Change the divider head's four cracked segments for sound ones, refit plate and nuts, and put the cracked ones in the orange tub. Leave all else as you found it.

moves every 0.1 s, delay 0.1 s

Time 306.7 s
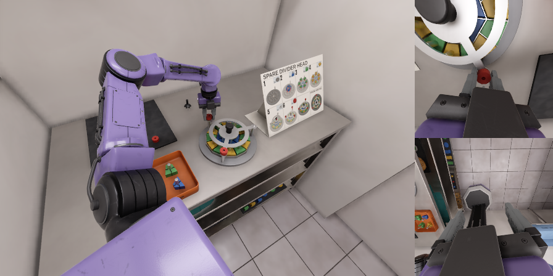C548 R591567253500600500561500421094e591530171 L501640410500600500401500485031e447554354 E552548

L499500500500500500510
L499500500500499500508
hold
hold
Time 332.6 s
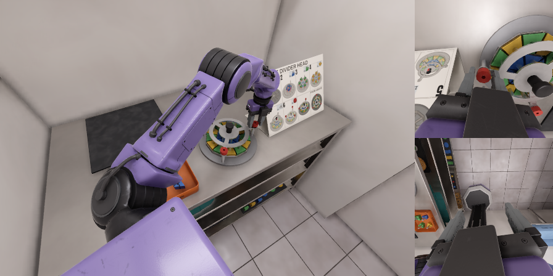C548 R591566253500600500561500421094e591530171 L553639397500600500403500475040e507547337 E552548

L500500500500496500500
L500500500500477500500
L499500500500455500500e510501492
L499500500500438500500
L500500499500431500500
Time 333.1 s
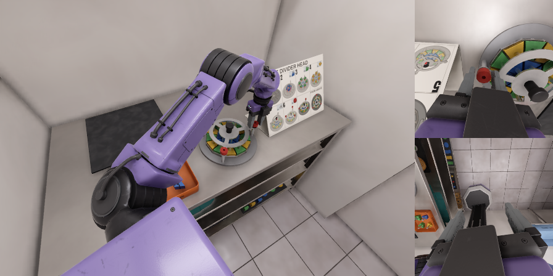C548 R591566253500600500561500421094e591530171 L553639397500600500415500447040e510547335 E552548

L501499500500429500500
L500499500500429500500
L500500500500429500500e512505491
L500500500500430500500
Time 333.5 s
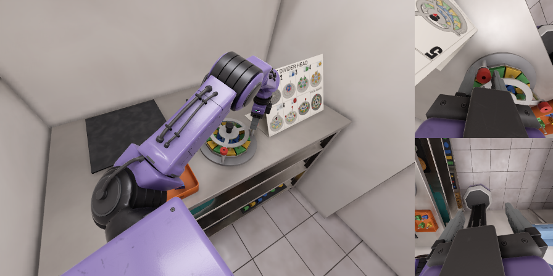C548 R591566253500600500561500421094e591530171 L553639397500600500481500402040e513548332 E552548

L500500500500429500500
L500499500500429500500
L500500500500429500500e509506493
L500500500500429500500
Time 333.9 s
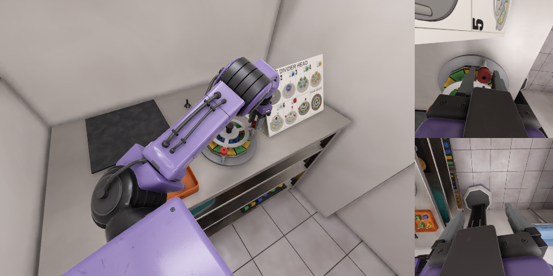C548 R591566253500600500561500421094e591530171 L553639397500600500559501419040e516550329 E552548

L500500500500429500500
L500500500500429499500
L500500500500430499500e507506494
L499500500500430500500
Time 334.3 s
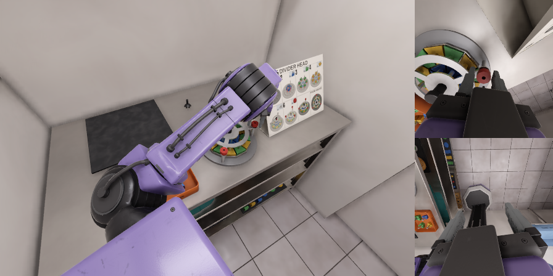C548 R591566253500600500561500421094e591530171 L553639397500600500598500478040e518551328 E552548

L500500499500429500500
L500500500500429500500
L500500500500429500500
L499500500500429500500e506505496
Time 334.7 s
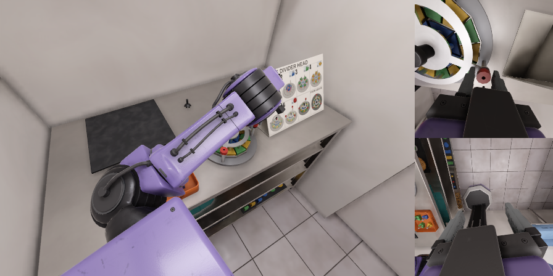C548 R591566253500600500561500421094e591530171 L553639397500600500576500565040e520553326 E552548

L500500500500429500500
L500500500500433500500
L501500500500452499500
hold
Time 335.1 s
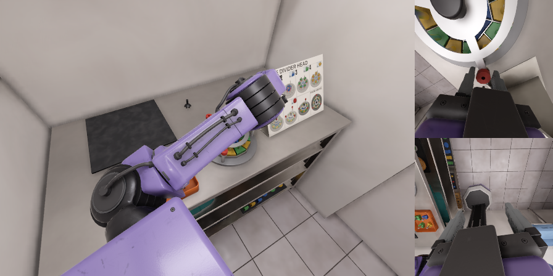C548 R591567253500600500561500421094e591530171 L553639397500600500506500600040e522555325 E552548

L500500500500491500500
hold
hold
L500500500500500500460
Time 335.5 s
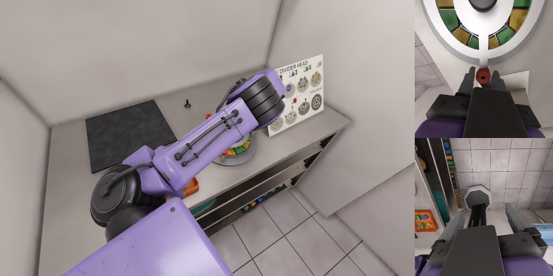C548 R591567253500600500561500421094e591530171 L553639397500600500492500600040e522555325 E552548

hold
hold
hold
L499500501500504500500
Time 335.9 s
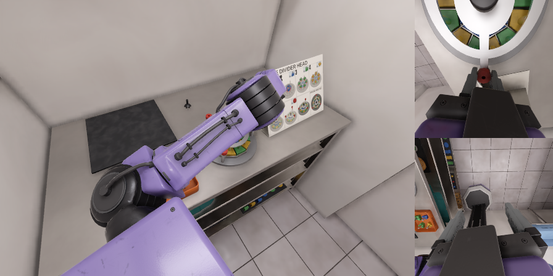C548 R591567253500600500561500421094e591530171 L553639397500600499492501600031e522555325 E552548

L499500501501523500500
L499500501501545500500e499498500
L499500501500562500500
L499500501500569500500
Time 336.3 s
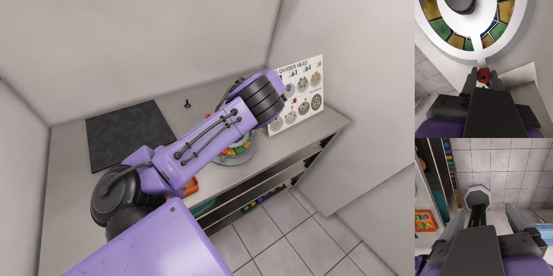C548 R591566253500600500561500421094e591530171 L553639397500600500531500595031e521554325 E552548

L499500501500571500500e496497503
L499500501500572500500
L499500501500572500500
L499500501500571500500
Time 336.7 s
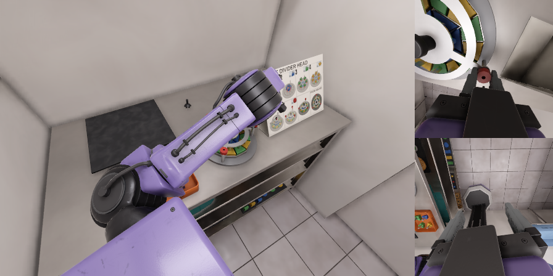C548 R591566253500600500561500421094e591530171 L553639397500600500591500541031e520553327 E552548

L499500501500571500500e495495504
L499500501500571500500
L499500501500571500500
L499500501500571500500
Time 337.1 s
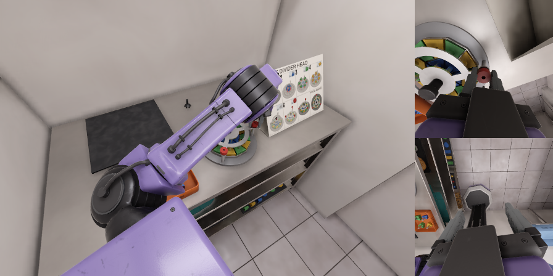C548 R591566253500600500561500421094e591530171 L553639397499600500596500471031e519552328 E552548

L500500501500571500500e493496506
L500500501500571500500
L500500501500571500500
L500500501500571500500
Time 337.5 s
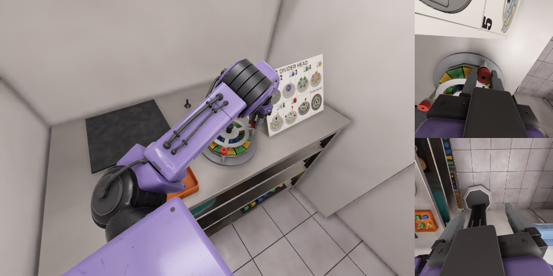C548 R591566253500600500561500421094e591530171 L553639397500600500534500406031e515549330 E552548

L500500501500571500500e491496507
L500500501500571500500
L500500501500571500500
L500500501500571500500
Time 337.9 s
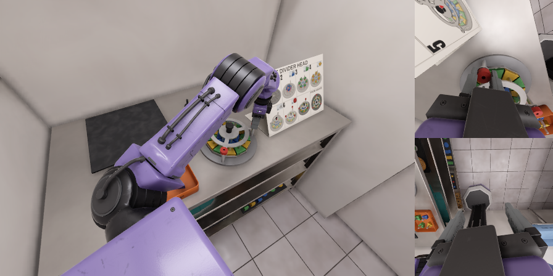C548 R591566253500600500561500421094e591530171 L553639397500600500463500407031e513548332 E552548

L500500500500571500500e489497509
L500500500500568500500
L500500500500548500500
L500500500500526500500
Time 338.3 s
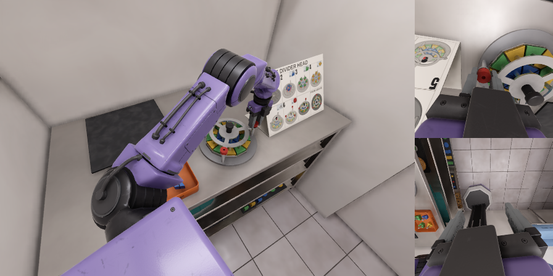C548 R591566253500600500561500421094e591530171 L553639397500600501405500468031e508547336 E552548

hold
hold
hold
hold
L499500500499500500510
